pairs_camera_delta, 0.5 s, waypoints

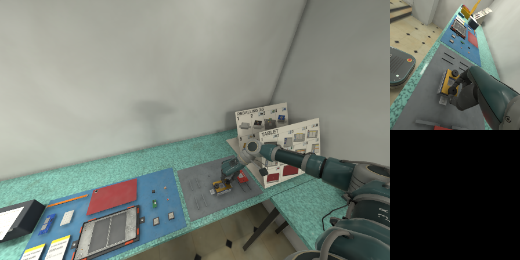R 166 257 656, -1 81 58, -99 9 -13, 10, tips 16 30 124, 16 64 125, 7 45 63, -10 42 56, -22 42 51. Base. Camera 652, 0 -80 -60

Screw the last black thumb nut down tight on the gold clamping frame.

position x=+0 y=-1 z=+0 rotation rx=+0.0 ry=+12.7 rz=+8.9 grip=-10 thumb thumb_x=+0 thumb_y=+10 thumb_z=-3 index index_x=+1 index_y=-9 index_z=-3 middle middle_x=+0 middle_y=+0 middle_z=+0 ring ring_x=-1 ring_y=+0 ring_z=+0 little little_x=+0 little_y=+0 little_z=+0 | base forward=+0 left=+0 turn_left=+0.0
